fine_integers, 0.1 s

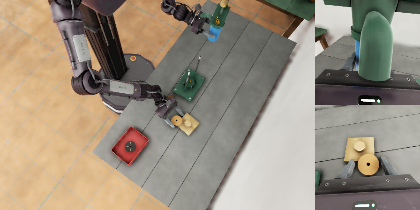R 577 -218 799, 76 -7 -64, -9 -100 1, 71. L 496 268 944, 95 18 -25, 19 -98 0, 57. Base. Camera 697 -558 1974, -20 28 -94, 83 56 -1
57726,-21833,79925,28033,-1147,13038,7066,49636,26799,94443,-23792,-2262,-18517,5720,0,0,0

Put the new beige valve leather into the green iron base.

57664,-21902,79970,28024,-1147,13037,6693,49562,26783,94762,-23724,-2258,-18595,3972,-1,-11,-2
